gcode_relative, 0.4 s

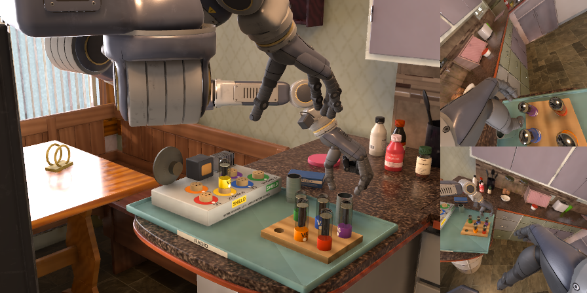R 325 -124 413, 2 27 -96, 100 -4 2, 96, tips 15 -12 123, 21 106 124, 4 106 125, -13 107 122, -28 104 102. L 640 99 149, -1 1 -100, -69 73 1, 42, tips 15 -18 124, 24 -75 125, 6 -75 125, -10 -40 66, -22 -39 59. Base. Camera -134 -797 603, 43 85 -30, 89 -45 0

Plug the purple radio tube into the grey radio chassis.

T2 G91 G1 X3.0 Y-6.1 Z-7.9 A0.0 B0.3 C0.7 S42.1
